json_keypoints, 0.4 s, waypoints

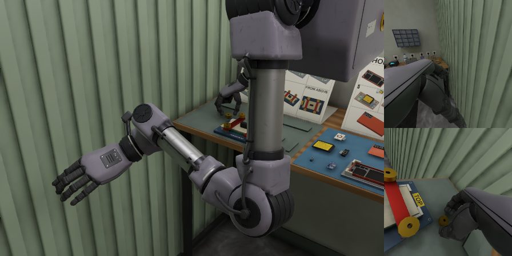R 531 -467 890, 0 1 -100, 87 49 1, 37, tips 15 21 124, 23 73 125, 5 73 125, -11 40 66, -27 38 59. L 415 364 1063, 60 18 -78, -6 -96 -26, 96, tips 15 12 123, 26 -105 124, 5 -106 125, -16 -106 122, -40 -102 103. Base. Camera -291 846 1630, 54 -70 -47, -79 -61 -1
{"right": {"points": [530.3, -468.5, 1010.0, 505.8, -481.7, 889.8, 555.7, -453.3, 890.2], "thumb": [14.9, 20.8, 124.4], "index": [22.8, 73.1, 125.5], "middle": [5.0, 73.2, 125.3], "ring": [-11.3, 39.9, 66.1], "little": [-27.1, 37.8, 59.5]}, "left": {"points": [343.0, 343.2, 1157.2, 411.3, 308.3, 1048.2, 417.7, 420.2, 1078.1], "thumb": [15.0, 12.0, 123.1], "index": [25.9, -105.4, 124.4], "middle": [5.0, -106.2, 125.3], "ring": [-16.1, -106.4, 121.7], "little": [-39.7, -102.0, 103.2]}, "base": [0.0, 0.0, 0.000]}

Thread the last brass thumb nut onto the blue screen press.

{"right": {"points": [529.8, -467.8, 997.5, 505.4, -481.3, 877.3, 554.9, -453.1, 877.6], "thumb": [14.8, 20.9, 124.4], "index": [22.4, 72.9, 125.5], "middle": [5.0, 72.5, 125.2], "ring": [-11.4, 40.0, 65.6], "little": [-27.1, 37.7, 59.0]}, "left": {"points": [342.3, 343.5, 1157.0, 410.4, 308.5, 1048.0, 416.9, 420.4, 1077.8]}}
